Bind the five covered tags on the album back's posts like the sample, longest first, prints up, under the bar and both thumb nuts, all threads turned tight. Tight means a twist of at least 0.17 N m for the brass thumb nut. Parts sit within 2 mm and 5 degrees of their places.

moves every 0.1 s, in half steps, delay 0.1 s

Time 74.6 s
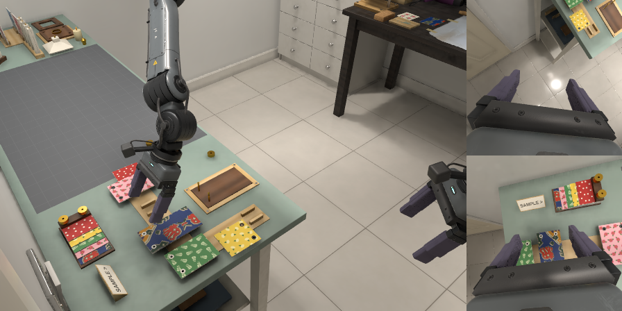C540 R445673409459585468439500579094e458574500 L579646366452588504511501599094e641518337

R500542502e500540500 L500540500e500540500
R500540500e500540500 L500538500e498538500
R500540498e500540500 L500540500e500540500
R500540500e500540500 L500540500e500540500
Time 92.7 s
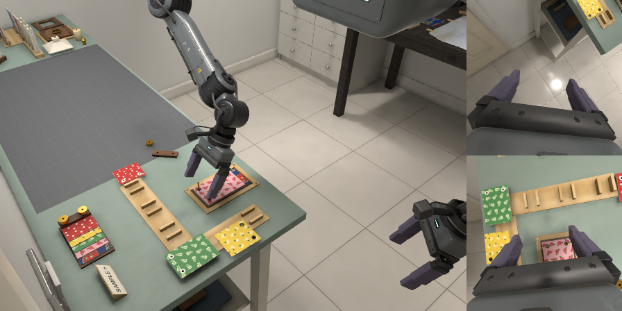C540 R474687442458585468439499579094e457593523 L579666366452588504511501599094e639539336

R476494394498500500500
R476502392
R478510394
R480516396
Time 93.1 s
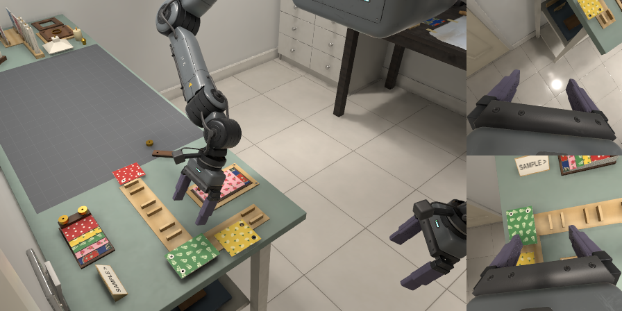C540 R468685415458585468439500579094e463602510 L579666366452588504511501599094e639539336

R480520406
R484524423
R490528456500498502500
R496528483
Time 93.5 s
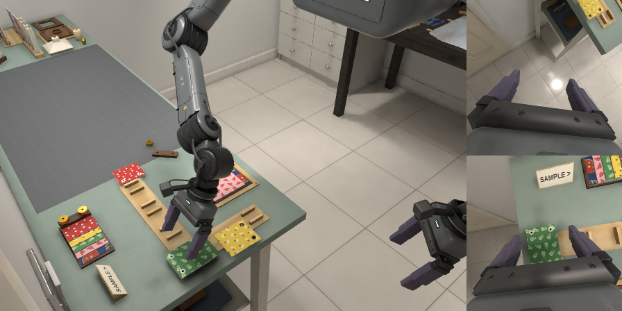C540 R464689395459585468439500579094e469605492 L579666366452588504511501599094e639539336

R498518500
hold
R500500500
hold
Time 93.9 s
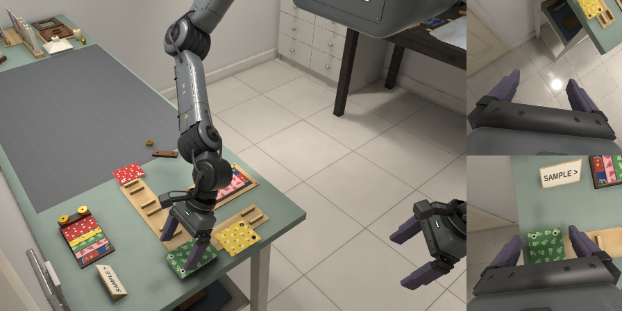C540 R464693392458585467438500579094e470605489 L579666366452588504511501599094e639539336

hold
R502510500
R502522500500502500500
R502526498
R500524498
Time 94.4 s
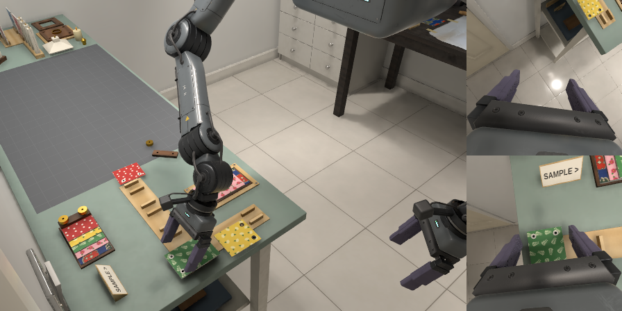C540 R464695392458585467438500579094e471606488 L579666366452588504511501599094e639539336

R500522500
R500518500
R500510500
hold
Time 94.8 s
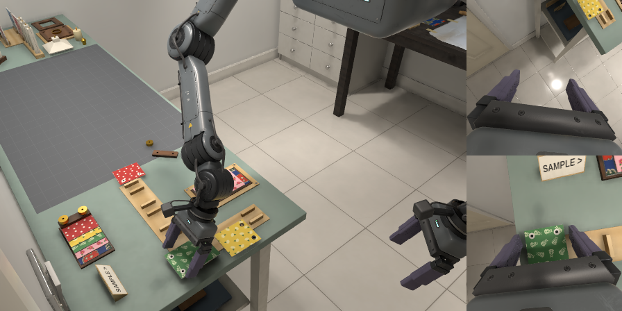C540 R464700392458585468439500579094e473606485 L579666366452588504511501599094e639539336

hold
R500500502500502500479
hold
hold
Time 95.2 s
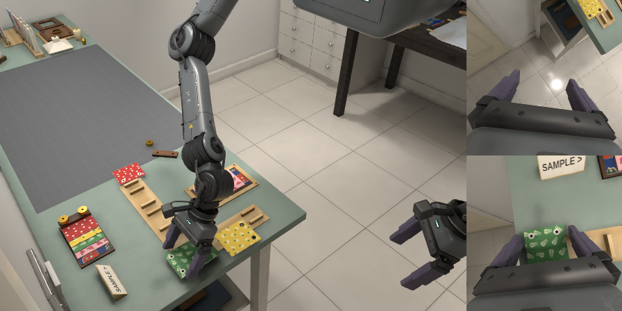C540 R464701392458585468439500580094e473607485 L579666366452588504511501599094e639539336

hold
hold
hold
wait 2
R500484498
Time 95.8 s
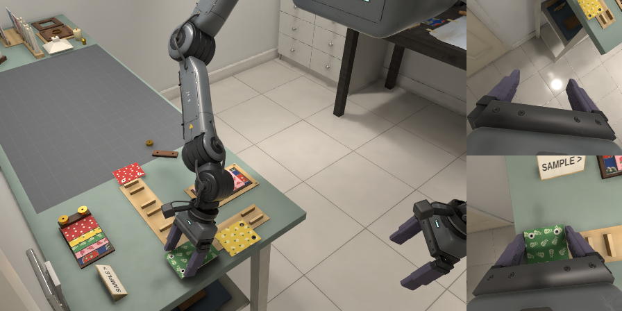C540 R464701392458585468440500580081e473607485 L579666366452588504511501599094e639539336

R500466500
R499446508
R503436521
R511448550
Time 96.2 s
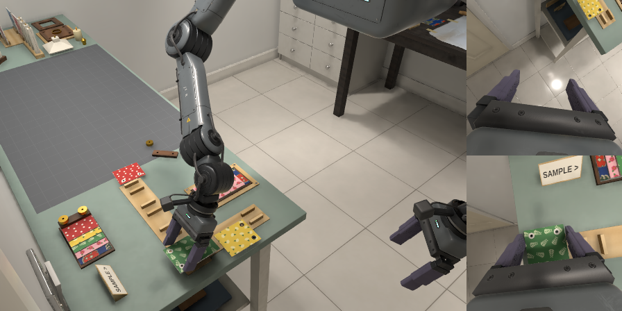C540 R464694393458585468439500580081e470605488 L579666366452588504511501599094e639539336

R517468579e477496582
R521480596e478492588
R521486598
R521492596
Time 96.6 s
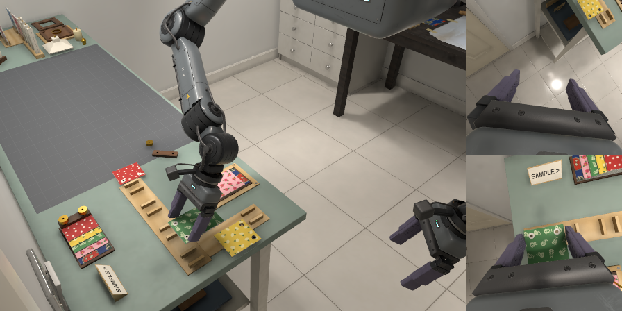C540 R467685408458585468439500580081e465604505 L579666366452588505511501599094e639539336

R519498595
R519504595
R521510596
R521516594
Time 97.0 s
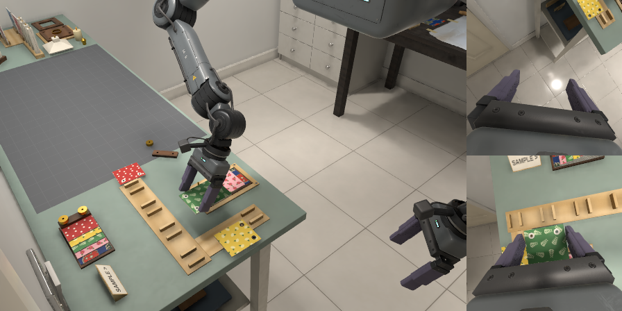C540 R472684429458585468440500580081e459597519 L579666366452588504511501599094e639539336

R518520589
R514526573
R511530552
R506530527
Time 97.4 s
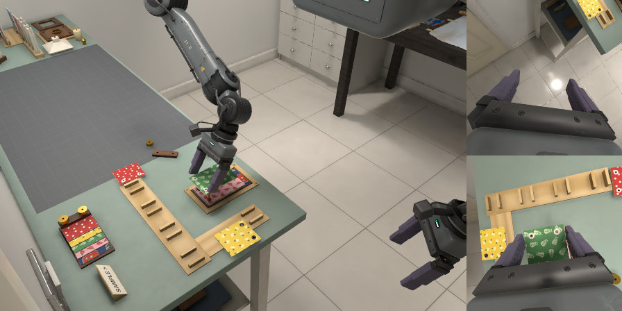C540 R476688448458585468440500580081e454589523 L579666366452588504511501599094e639539336

R503526508
R502516500
hold
hold
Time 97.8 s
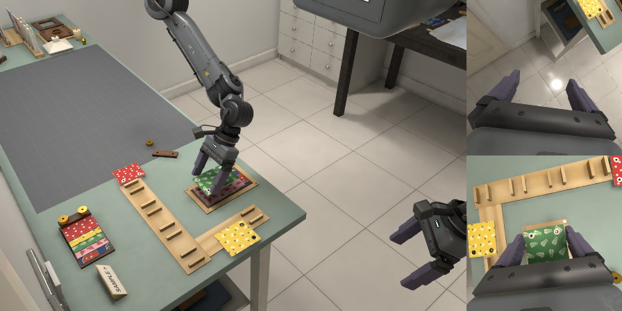C540 R477693452457585468440500580081e454591522 L579666366452588504511501599094e639539336

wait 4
R498502500
R498504500
R500504500
R500504500
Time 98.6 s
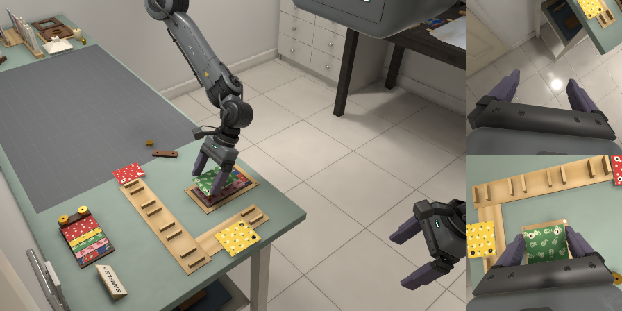C540 R477694452457585468440500580081e455591522 L579666366452588504511501599094e639539336

R500504500
R500504500
R500504500
R500508500
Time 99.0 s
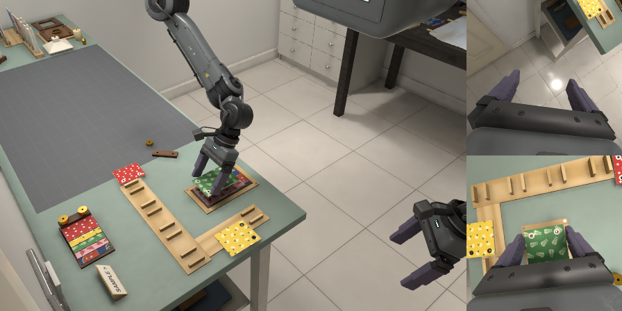C540 R477695452458585468440500580081e455591521 L579666366452588504511501599094e639539336

R500516500
R500522498
R500524500
R500522500
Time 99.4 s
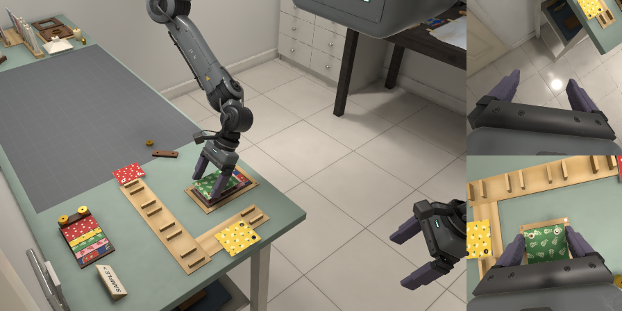C540 R477698451457585468440500580081e456593520 L579666366452588504511501599094e639539336

hold
R500502500
R500500500
hold
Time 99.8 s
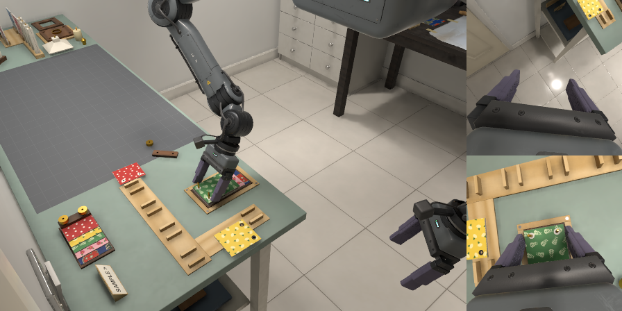C540 R477701451458585468440500580081e457594520 L579666366452588504511501599094e639539336

R500500500
hold
hold
hold
R500500500500500500513
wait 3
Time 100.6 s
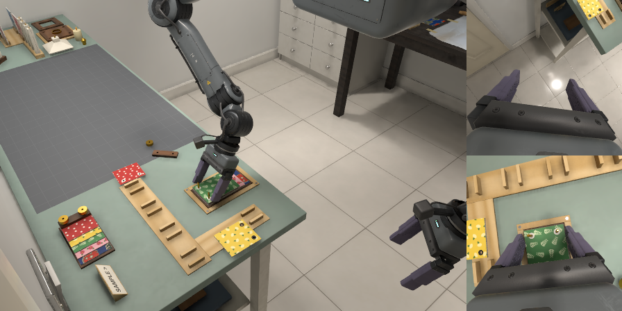C540 R477701452458585468440500580088e457594519 L579666366452588504511501599094e639539336

hold
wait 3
R500482500
R500462498500502498500
R505444495495514491500
